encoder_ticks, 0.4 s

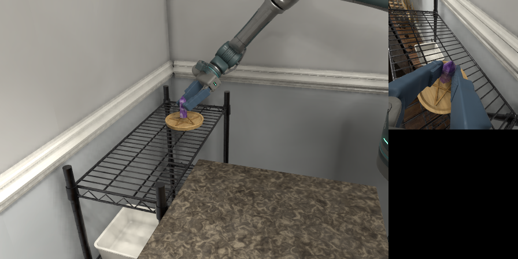R joints 14 70 68 81 48 53, 817 -13 68, 52 62 -58, 77 -64 1, 23. Torso joints 244. Camera 401 1020 526, 30 -84 -45, -95 -33 -3
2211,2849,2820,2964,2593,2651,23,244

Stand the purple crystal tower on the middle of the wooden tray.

2215,2861,2809,2963,2596,2649,0,244
